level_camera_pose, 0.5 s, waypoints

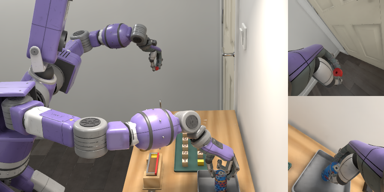R 191 730 1040, 0 100 0, 99 0 -14, 30, tips 15 23 124, 24 68 126, 6 69 126, -10 42 56. L 12 625 1821, 0 100 0, -54 0 -84, 19, tips 15 -29 124, 24 -63 125, 6 -63 126, -10 -43 56. Base. Camera 796, -3 39 92, 100 8 0
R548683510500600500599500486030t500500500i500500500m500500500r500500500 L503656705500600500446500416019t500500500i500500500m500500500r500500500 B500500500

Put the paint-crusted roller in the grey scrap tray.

R548683510500600500599500486017t500501500i500499500m500499500 L503656705500600500446500416005t502483495i499508498m501508497
